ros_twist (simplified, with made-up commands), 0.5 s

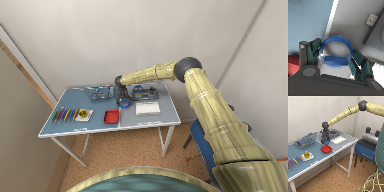R 800 188 30, 0 0 -100, 18 -98 0, 90. Camera 133 2 754, 73 2 -69, 2 -100 0

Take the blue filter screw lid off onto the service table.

twist: {linear: {x: 0.000, y: 0.001, z: -0.033}, angular: {x: 0.00, y: 0.00, z: -0.01}}
gripper: {position: 0.080}
